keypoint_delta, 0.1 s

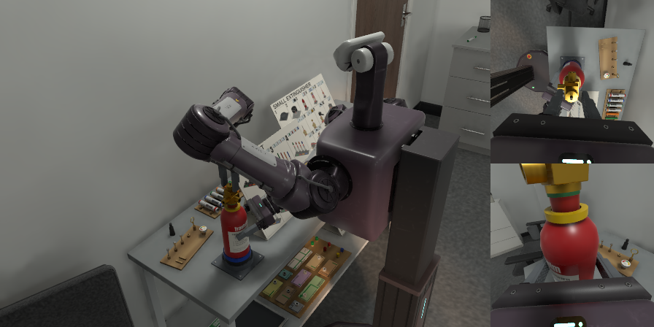R -95 934 1073, -88 34 -34, -36 0 93, 83. L -97 765 1073, -1 100 -1, -74 0 67, 36. Base. Camera 1084, -4 54 84, 100 7 0

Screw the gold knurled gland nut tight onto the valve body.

R500500500498499506502499494 L499500500488499477514499523 B500500500
